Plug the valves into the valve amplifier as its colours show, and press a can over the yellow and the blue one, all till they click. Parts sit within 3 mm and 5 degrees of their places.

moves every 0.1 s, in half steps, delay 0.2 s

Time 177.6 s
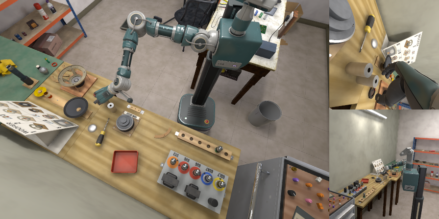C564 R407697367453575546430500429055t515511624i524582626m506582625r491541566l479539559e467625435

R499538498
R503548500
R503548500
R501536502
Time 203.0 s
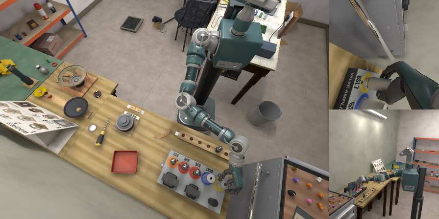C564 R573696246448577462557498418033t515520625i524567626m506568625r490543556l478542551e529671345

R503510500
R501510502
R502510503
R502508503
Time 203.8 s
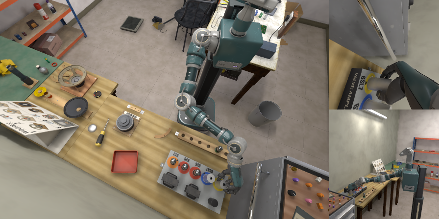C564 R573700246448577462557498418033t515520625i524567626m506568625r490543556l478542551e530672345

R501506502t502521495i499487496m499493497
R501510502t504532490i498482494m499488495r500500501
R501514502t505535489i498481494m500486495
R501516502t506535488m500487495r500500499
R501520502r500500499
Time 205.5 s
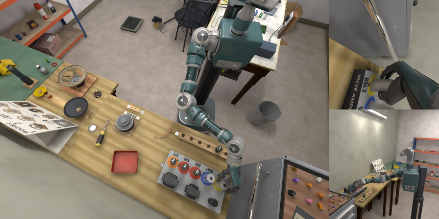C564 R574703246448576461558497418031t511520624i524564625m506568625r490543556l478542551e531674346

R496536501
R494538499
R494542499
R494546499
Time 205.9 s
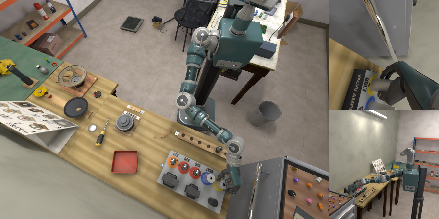C564 R574703246449576460558496418031t512520624i524564625m506568624r490543555l478542551e530674346

R494548499
R494550499
hold
hold
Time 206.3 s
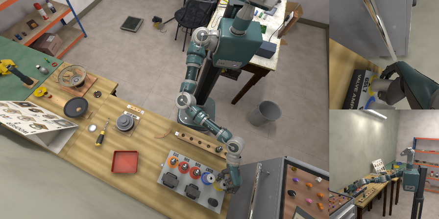C564 R574703246449576459558495418031t511520624i524564624m506568624r491543555l478542551e531675346

R494534499t506532490i497486496m500488495e497498500
R494518499t506528493i498488497m500490497
R494502499t505524494i498490497m500492497
R494488499t505521496i498491498m500493498
R497486500t504520496i498491498
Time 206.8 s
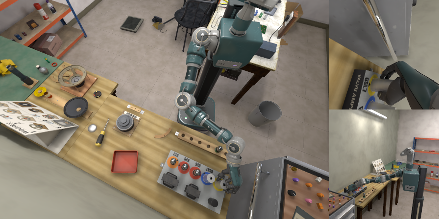C564 R574702246449577461558497418031t512520624i524565625m506568625r490543555l478542551e530673346

Rt502519496i499492498m500495498
Rt501518496
R498490501t500517497
Rt500512498i498494499m500496499
R498494501t500504500i499498500m500498500
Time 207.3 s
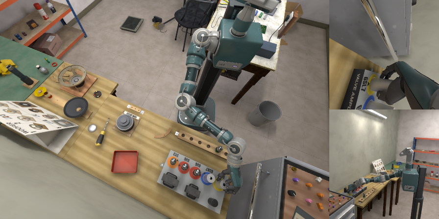C564 R573702246449577462558499418032t514520624i525566625m507568625r490543556l478542551e529673346

R498498501t500499500i500500499m499500500
Rt500499500i500500499m500501500
R498494501t500498500i500501500m500502500
R500486500t500497499i500502500m500502499
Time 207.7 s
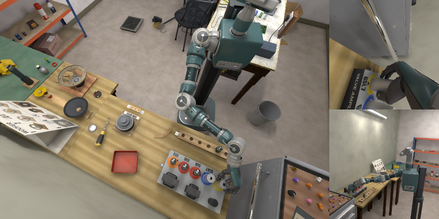C564 R573702246448577462558498418035t515518625i525568625m506570625r490543556l478542551e529673346

R500476500t500496500i500506500m500505500r500499501l500499501
R502460503t500499500i499508500m500504500r500497503l500500503
R501446507t500501500i499506500m500503500r500498506l501498505
R493436521t500497500i499508500m500507500l500499503
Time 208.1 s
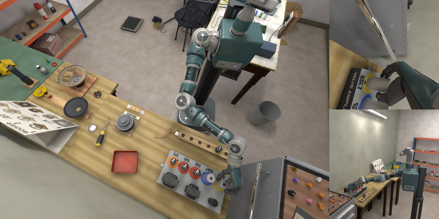C564 R573697246448577462557498418044t515515625i525574626m507574625r490541557l478541553e529671345

R483438536t500491500i500511500m500512500r500500503l501498503
R473448559t500489500i500511500m500513500r500500502l501499503
R464460577r500500502e436500525
R456470593r500500502l500500502
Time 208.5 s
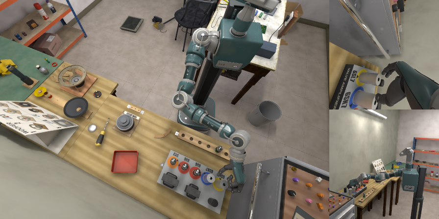C564 R569685253448577462557498418063t515508625i524586626m507586625r490540562l479539557e522668346

R452476601r500500502
R452480604r500500502l500500501
R452480604
R454480603
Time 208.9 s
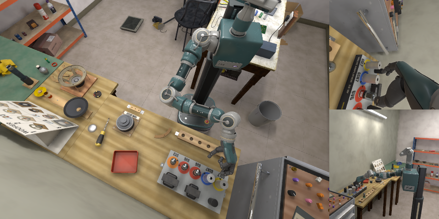C564 R559679273449577461558497418070t515504624i524589626m507589625r490540565l479539559e507670355

R454480600
R460482588
R466484573
R478490550
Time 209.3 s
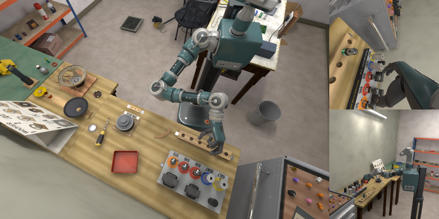C564 R549675293449577461557497418070t515504624i524589626m507590625r490540566l479539560e494670366

R488494530
R497498515
hold
hold
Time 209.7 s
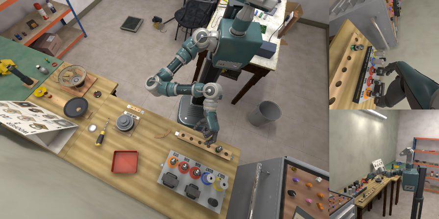C564 R545673301448577462557498418070t515504624i524589626m507590625r490540566l479539560e489670370

hold
hold
hold
hold
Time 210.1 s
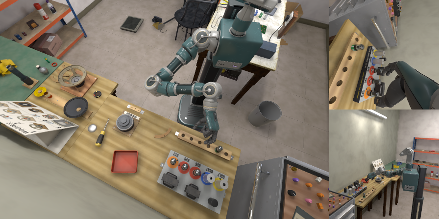C564 R545673301448577462557498418070t515504624i524589626m507590625r490540566l479539560e489670370

hold
hold
hold
hold
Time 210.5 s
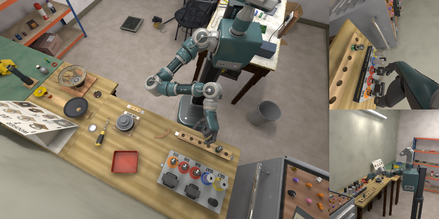C564 R545673301448577462557498418070t515504624i524589626m507590625r490540566l479539560e489670370

done
